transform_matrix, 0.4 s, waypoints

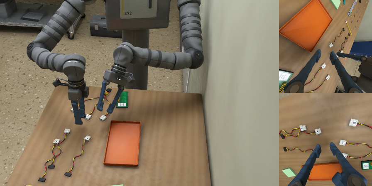R 513 -301 62, 13 -1 -99, -96 26 -13, 33. L 501 -192 95, 50 -39 -77, 21 -81 55, 33. Camera 1490 -184 971, -77 11 -63, 13 99 1
right matrix: -0.261 -0.957 0.130 0.513 -0.965 0.261 -0.013 -0.301 -0.021 -0.129 -0.991 0.062; gripper: 0.033
left matrix: 0.841 0.208 0.500 0.501 0.434 -0.810 -0.394 -0.192 0.323 0.548 -0.772 0.095; gripper: 0.033

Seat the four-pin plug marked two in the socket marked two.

right matrix: 0.387 -0.900 0.201 0.546 -0.908 -0.410 -0.086 -0.294 0.159 -0.149 -0.976 0.062
left matrix: 0.714 -0.358 0.602 0.445 -0.031 -0.875 -0.484 -0.254 0.700 0.326 -0.635 0.080
